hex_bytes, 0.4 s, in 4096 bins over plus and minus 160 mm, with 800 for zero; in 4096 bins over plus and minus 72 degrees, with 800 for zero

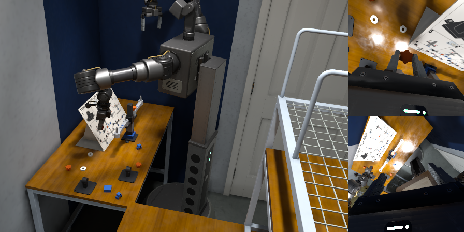R -98 532 1949, 0 100 0, 77 0 64, 110. L -346 1013 1573, -15 99 3, 1 -3 100, 32. Base. Camera 2013, 4 50 86, 100 -7 0

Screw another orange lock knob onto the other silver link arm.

8008008008008008000005689C16949068474F5FFF800800800
